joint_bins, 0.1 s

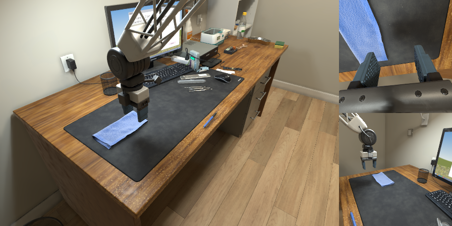R joints -42 15 23 97 0 44 88, 626 540 131, 0 0 -100, -72 -69 0, 60. Camera 49 498 542, 80 -11 -59, -13 -99 0

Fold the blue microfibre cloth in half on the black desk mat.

128 128 128 128 128 128 128 163
